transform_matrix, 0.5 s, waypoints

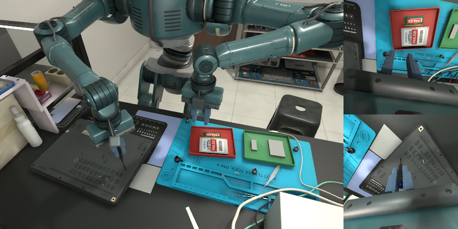R 509 28 126, -2 0 -100, 83 -56 -2, 10. L 328 224 150, -1 0 -100, 4 100 0, 28. Base. Camera 824 327 625, -69 -28 -67, -35 94 -3
right matrix: 0.558 0.830 -0.016 0.509 0.830 -0.558 0.004 0.028 -0.006 -0.015 -1.000 0.126; gripper: 0.010
left matrix: -0.999 0.041 -0.015 0.328 0.041 0.999 0.004 0.224 0.015 0.003 -1.000 0.150; gripper: 0.028
base: 0.000 0.000 0.000

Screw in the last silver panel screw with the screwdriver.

right matrix: 0.975 -0.220 -0.016 0.509 -0.220 -0.975 0.004 0.029 -0.016 -0.001 -1.000 0.122; gripper: 0.000
left matrix: -0.999 0.035 -0.022 0.329 0.035 0.999 -0.003 0.224 0.021 -0.004 -1.000 0.149
